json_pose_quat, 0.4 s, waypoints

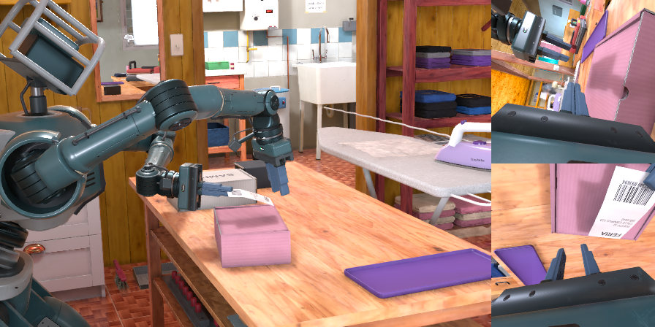R 574 -80 171, 19 6 -98, -30 95 0, 30. L 460 14 149, 92 -39 -8, -9 1 -100, 0. Base. Camera 243 -1706 577, 15 97 -20, 99 -16 -3
{"right": {"position": [0.574, -0.080, 0.171], "rotation": [0.101, -0.152, 0.983, 0.017], "gripper": 0.030}, "left": {"position": [0.460, 0.014, 0.149], "rotation": [0.364, -0.413, 0.609, -0.571], "gripper": 0.000}, "base": [0.000, 0.000, 0.000]}

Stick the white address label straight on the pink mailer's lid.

{"right": {"position": [0.568, -0.044, 0.157], "rotation": [0.101, -0.153, 0.983, 0.017]}, "left": {"position": [0.458, 0.015, 0.114], "rotation": [0.332, -0.443, 0.628, -0.547]}}
